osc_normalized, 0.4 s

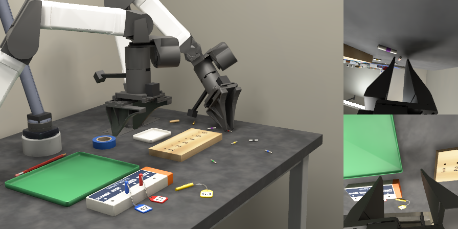R 269 24 99, 2 -5 -100, -4 100 -5, 75. L 334 393 13, 70 -25 -67, 33 94 -1, 22. Camera 1117 -959 495, -56 78 -27, 81 58 -3

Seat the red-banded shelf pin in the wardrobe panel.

[0.000, 0.000, 0.000, 0.000, 0.000, 0.000, -1.00, 0.009, 0.005, 0.000, 0.020, -0.018, -0.004, 0.99]
